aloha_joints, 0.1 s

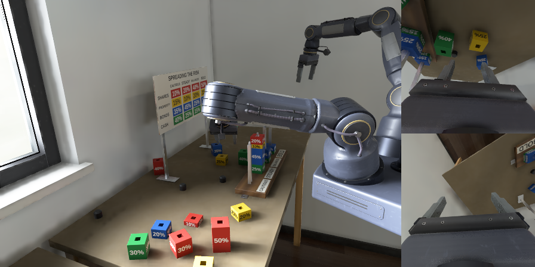R joints 10 30 10 62 -24 79 -7, 578 -329 325, 17 2 -99, -11 99 0, 110. L joints 53 60 66 96 -68 43 -16, 572 204 114, 39 -43 -82, 74 68 -1, 63. Torso joints 536. Base. Camera -318 910 493, 80 -52 -29, -56 -83 -6
[0.920, 1.047, 1.154, 1.680, -1.184, 0.753, -0.283, 0.57, 0.173, 0.518, 0.172, 1.078, -0.416, 1.372, -0.130, 1.00, 0.536, 0.000, 0.000, 0.000]

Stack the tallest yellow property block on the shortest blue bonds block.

[0.969, 1.152, 1.199, 1.547, -1.104, 0.865, -0.594, 0.57, 0.173, 0.518, 0.172, 1.078, -0.416, 1.372, -0.130, 1.00, 0.536, 0.000, 0.000, 0.000]
